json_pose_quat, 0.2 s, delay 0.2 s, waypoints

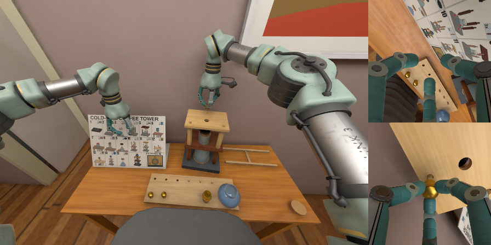R 624 -86 350, -1 0 -100, -51 86 0, 15, tips 0 -15 145, 14 8 145, -14 8 145. L 518 289 268, 0 0 -100, 100 2 0, 36, tips 0 26 147, 23 -13 147, -23 -13 147. Base. Camera 113 5 645, 78 3 -62, 4 -100 0
{"right": {"position": [0.624, -0.086, 0.350], "rotation": [0.003, 0.263, -0.965, 0.000], "gripper": 0.015, "thumb": [0.000, -0.015, 0.145], "index": [0.014, 0.008, 0.145], "middle": [-0.014, 0.008, 0.145]}, "left": {"position": [0.518, 0.289, 0.268], "rotation": [0.003, 0.701, 0.713, 0.000], "gripper": 0.036, "thumb": [0.000, 0.026, 0.147], "index": [0.023, -0.013, 0.147], "middle": [-0.023, -0.013, 0.147]}, "base": [0.000, 0.000, 0.000]}

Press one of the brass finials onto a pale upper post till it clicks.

{"right": {"position": [0.624, -0.088, 0.346], "rotation": [-0.002, 0.263, -0.965, 0.000], "gripper": 0.032, "thumb": [0.000, 0.017, 0.123], "index": [-0.024, -0.015, 0.109], "middle": [0.024, -0.014, 0.110]}, "left": {"gripper": 0.035, "index": [0.022, -0.012, 0.146], "middle": [-0.022, -0.013, 0.146]}, "base": [0.001, 0.000, 0.000]}
